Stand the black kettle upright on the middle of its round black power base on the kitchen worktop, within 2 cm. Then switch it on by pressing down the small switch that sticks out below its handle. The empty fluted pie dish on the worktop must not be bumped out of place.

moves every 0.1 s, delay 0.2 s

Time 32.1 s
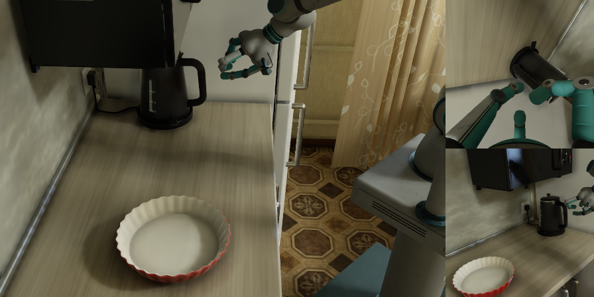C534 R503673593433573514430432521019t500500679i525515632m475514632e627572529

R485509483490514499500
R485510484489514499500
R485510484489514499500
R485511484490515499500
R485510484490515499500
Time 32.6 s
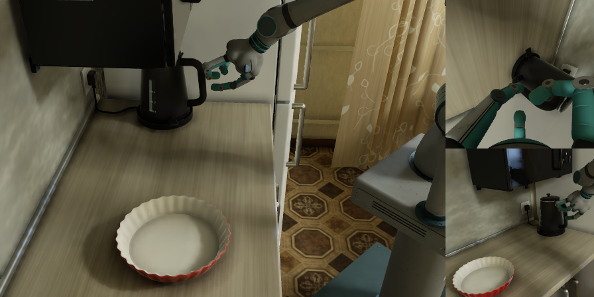C534 R496678585438577515436440548019t500500679i525515632m475514632e622572528

R485509485490515500500
R486509487491515500500
R486509488491515499500
R484509489491515499500
R482511492491515499500
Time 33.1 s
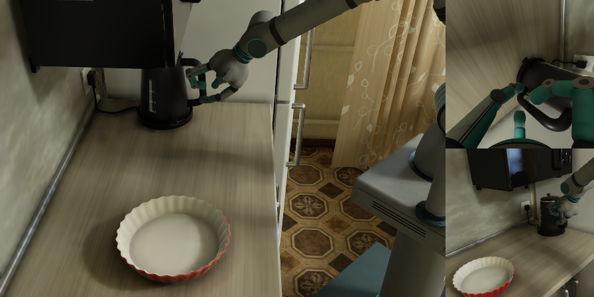C534 R488683577445582517453453574019t500500679i525515632m475514632e614575527

R477513495491515500500
R472514500492515500500
R470515505493514500500
R470515508493514500500
R477514507494511500500
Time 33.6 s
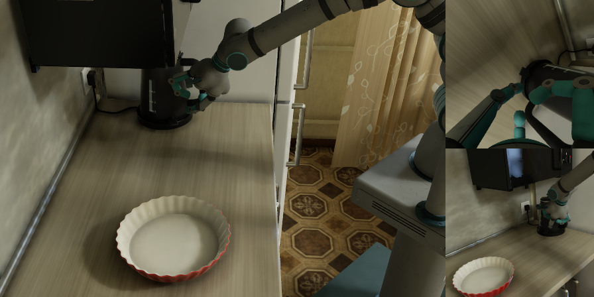C534 R476690573452586518477468592019t500500679i525515632m475514632e601582528

R488513504497505500500
R496512502
R499512501
R500510500
R501507500
